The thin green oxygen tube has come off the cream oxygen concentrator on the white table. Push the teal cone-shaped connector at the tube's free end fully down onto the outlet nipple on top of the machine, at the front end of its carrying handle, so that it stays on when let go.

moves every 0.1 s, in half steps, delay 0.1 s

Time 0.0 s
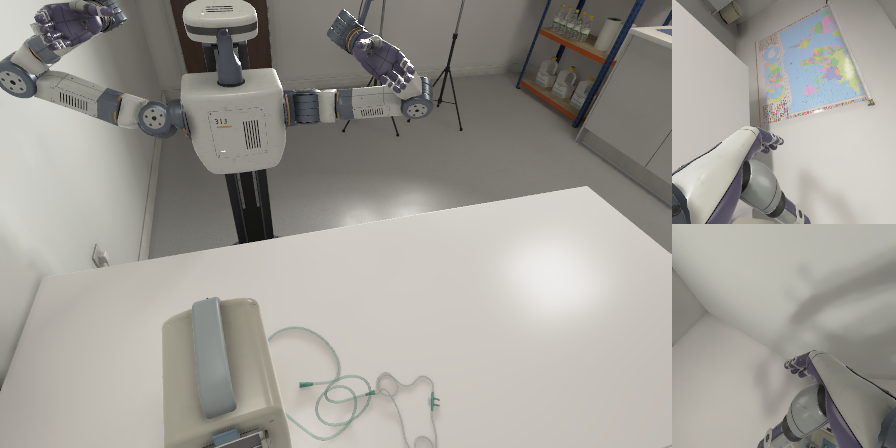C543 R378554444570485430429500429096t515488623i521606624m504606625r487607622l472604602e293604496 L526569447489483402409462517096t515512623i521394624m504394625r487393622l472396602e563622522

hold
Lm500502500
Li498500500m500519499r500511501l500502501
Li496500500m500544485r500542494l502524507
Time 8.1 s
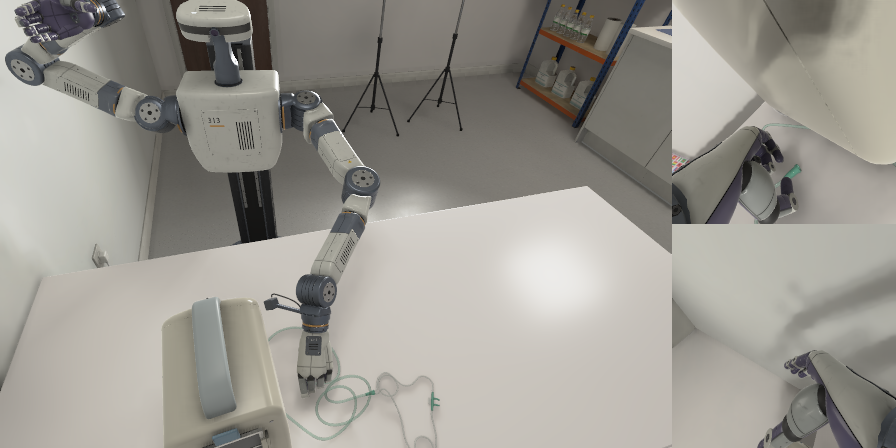C543 R365554451559485420419500441096t515488623i521606624m504606625r487607622l472604602e289604515 L491716344500599486500514599012t517472606i517434607m506457574r490460566l479461559e521656451

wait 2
L502508500500498500500
L502516498
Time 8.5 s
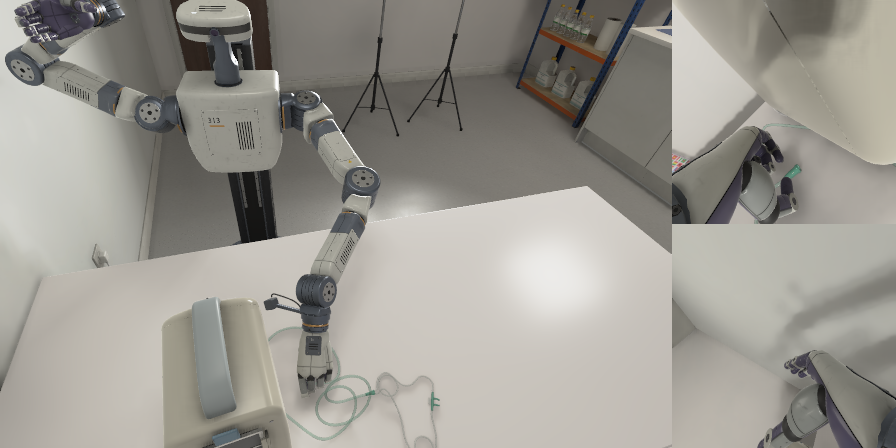C543 R365554451559485420419500441096t515488623i521606624m504606625r487607622l472604602e289604515 L491716344500599486499514599012t517472606i517434607m506457574r490460566l479461559e521656451

L502522498
L502520498
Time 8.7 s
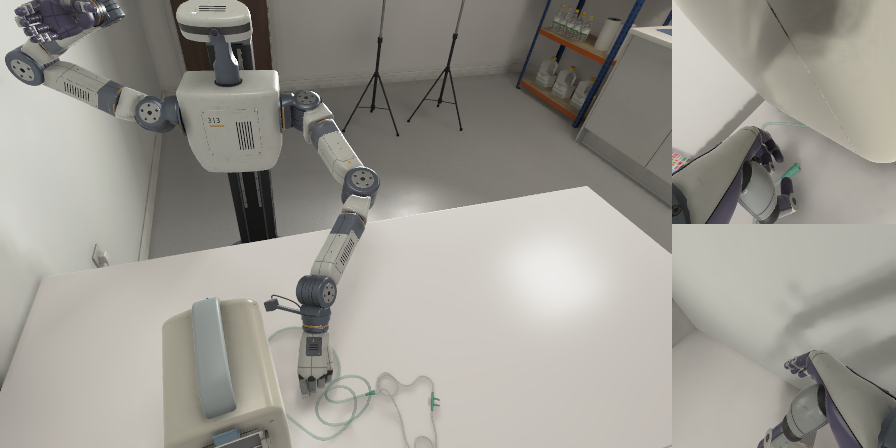C543 R365554451559485420419500441096t515488623i521606624m504606625r487607622l472604602e289604515 L491717344500599486499514599012t517472606i517434607m506457574r490460566l479461559e520657451

L502518500500498500500
L500514500
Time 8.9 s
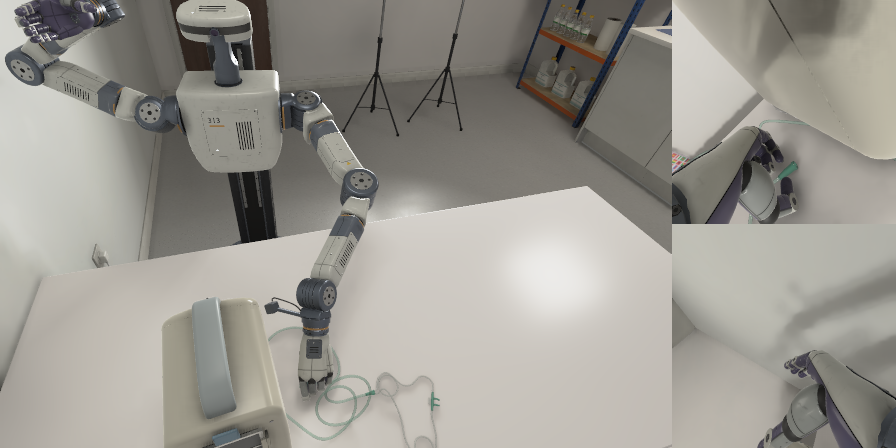C543 R365554451559485420419500441096t515488623i521606624m504606625r487607622l472604602e289604515 L491719344500599486499514599012t517472606i517434607m506457574r490460566l479461559e520658451

hold
hold
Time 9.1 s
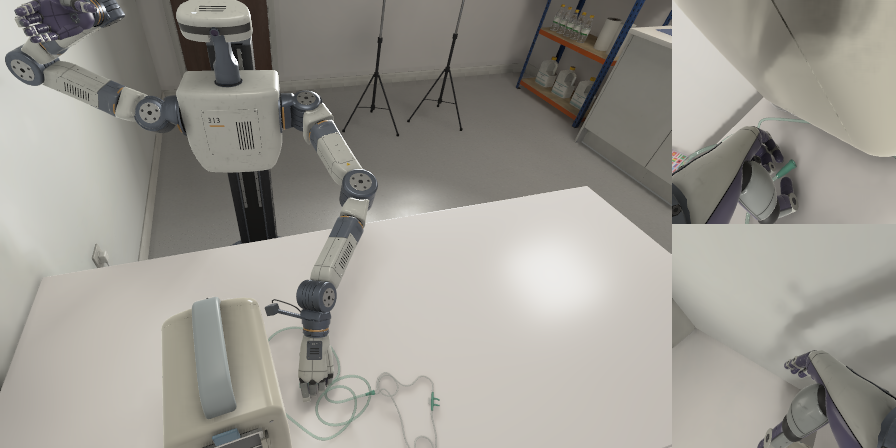C543 R365554451559485420419500441096t515488623i521606624m504606625r487607622l472604602e289604515 L492720344500599486498514599012t517472606i517434607m506457574r490460566l479461559e519658451

L500508500
hold
Lt501501501
Lt501496501i501504500
L500506500
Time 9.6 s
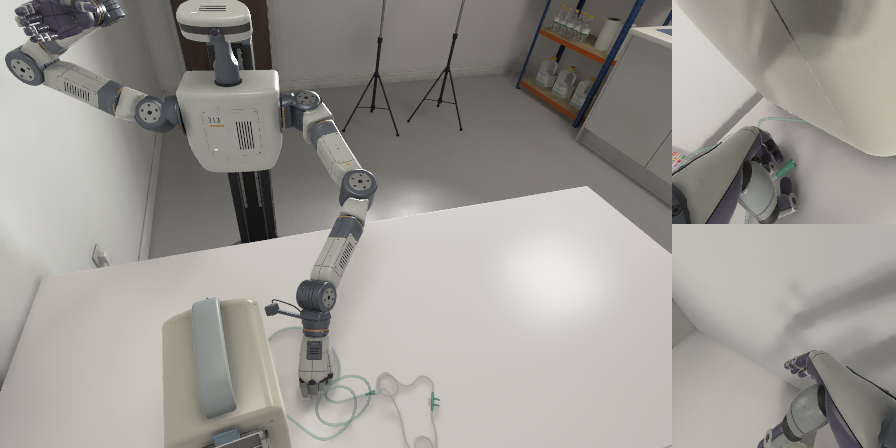C543 R365554451559485420419500441096t515488623i521606624m504606625r487607622l472604602e289604515 L492720344500599486498514599011t517472605i517434607m506457574r490460566l479461559e519658451

Li500505500
Li500505500
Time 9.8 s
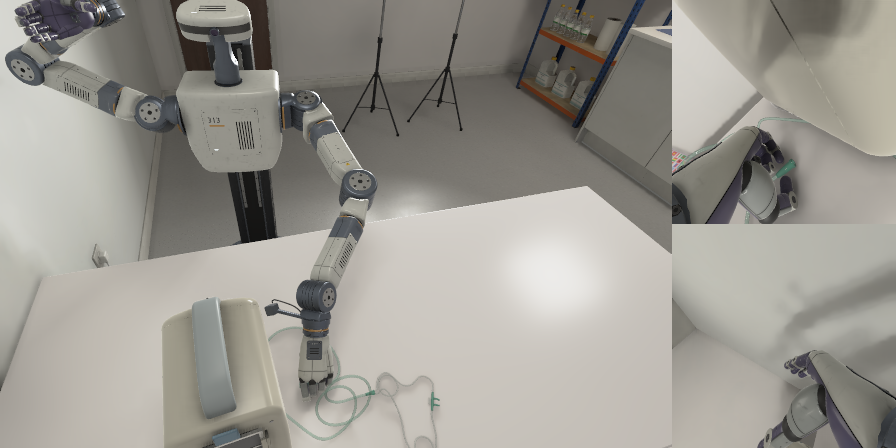C543 R365554451559485420419500441096t515488623i521606624m504606625r487607622l472604602e289604515 L492720344500599486498514599008t517469606i518437608m506457574r490460566l479461559e519658451

Lt500498500i500505500
Lt500502500i501505500
